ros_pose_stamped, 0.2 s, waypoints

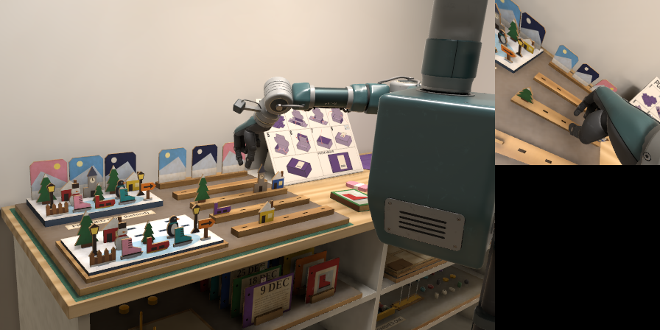R 593 -323 938, 0 0 -100, 92 -38 0, 8, tips 15 31 124, 15 63 126, 7 44 74, -10 40 66, -22 39 60. Base. Camera -88 752 1280, 51 -82 -27, -84 -54 6
pose: {position: {x: 0.5933, y: -0.3227, z: 0.9377}, orientation: {x: 0.832, y: 0.555, z: 0.001, w: 0.000}}
gripper: {position: 0.0078}
thumb: {thumb_x: 0.0149, thumb_y: 0.0307, thumb_z: 0.1240}
index: {index_x: 0.0154, index_y: 0.0629, index_z: 0.1257}
middle: {middle_x: 0.0066, middle_y: 0.0439, middle_z: 0.0740}
ring: {ring_x: -0.0100, ring_y: 0.0402, ring_z: 0.0662}
little: {little_x: -0.0216, little_y: 0.0387, little_z: 0.0597}
base: {forward: 0.0000, left: 0.0000, turn_left: 0.000}

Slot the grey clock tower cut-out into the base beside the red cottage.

pose: {position: {x: 0.5877, y: -0.3707, z: 0.9348}, orientation: {x: 0.832, y: 0.554, z: 0.001, w: 0.001}}
gripper: {position: 0.0081}
middle: {middle_x: 0.0066, middle_y: 0.0439, middle_z: 0.0741}
ring: {ring_x: -0.0100, ring_y: 0.0401, ring_z: 0.0662}
little: {little_x: -0.0214, little_y: 0.0387, little_z: 0.0597}
